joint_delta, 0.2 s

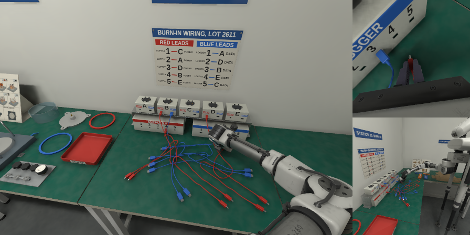R joints 61 87 -107 99 49 -68 86, 835 -173 16, 45 -31 -84, -57 -82 -1, 11. Torso joints 655. Base. Head 7 39. Camera 255 11 658, 77 10 -62, 13 -99 0

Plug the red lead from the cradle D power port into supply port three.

R503504505505506498498489 B500500500
